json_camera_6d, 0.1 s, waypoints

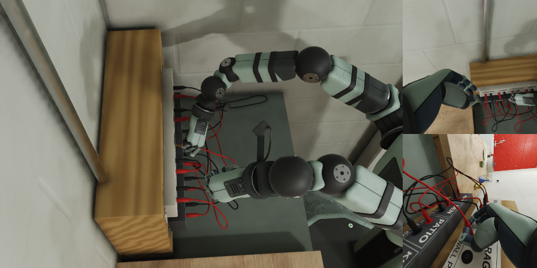R -47 40 1243, -55 45 70, 7 86 -50, 2, tips 15 28 90, 15 48 91, 6 38 53, -8 36 47. L 39 78 850, -7 -13 99, 90 -44 1, 9, tips 13 -29 105, 18 -50 105, 3 -50 105, -10 -51 102. Base. Camera 1363, -1 -50 -87
{"right": {"position": [-0.047, 0.040, 1.243], "rotation": [0.831, 0.229, 0.507, 0.067, 0.863, -0.500], "gripper": 0.002, "thumb": [0.015, 0.028, 0.090], "index": [0.015, 0.048, 0.091], "middle": [0.006, 0.038, 0.053], "ring": [-0.008, 0.036, 0.047]}, "left": {"position": [0.039, 0.078, 0.850], "rotation": [-0.435, -0.888, -0.148, 0.897, -0.441, 0.011], "gripper": 0.009, "thumb": [0.013, -0.029, 0.105], "index": [0.018, -0.050, 0.105], "middle": [0.003, -0.050, 0.105], "ring": [-0.010, -0.051, 0.102]}, "base": [0.000, 0.000, 0.000]}

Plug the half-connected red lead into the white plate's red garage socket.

{"right": {"position": [-0.047, 0.040, 1.243], "rotation": [0.838, 0.229, 0.495, 0.059, 0.864, -0.500], "gripper": 0.000, "thumb": [0.016, 0.034, 0.087], "index": [0.017, 0.042, 0.088], "middle": [0.006, 0.037, 0.053], "ring": [-0.008, 0.036, 0.046]}, "left": {"position": [0.039, 0.078, 0.850], "rotation": [-0.435, -0.888, -0.148, 0.897, -0.441, 0.010], "gripper": 0.009, "thumb": [0.013, -0.028, 0.105], "index": [0.018, -0.051, 0.106], "middle": [0.004, -0.050, 0.105], "ring": [-0.010, -0.051, 0.102]}, "base": [0.000, 0.000, 0.000]}
